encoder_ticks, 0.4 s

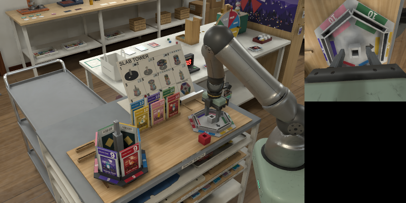R joints 9 45 -52 125 59 41 31, 294 -324 905, 0 0 -100, -72 70 0, 58. Torso joints 586. Base. Camera 389 890 1741, 14 -84 -53, -99 -15 -2
2146,2561,1452,3466,2724,2511,2403,58,586,0,0,2048

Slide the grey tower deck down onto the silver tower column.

2162,2573,1474,3467,2747,2495,2385,58,586,0,0,2048
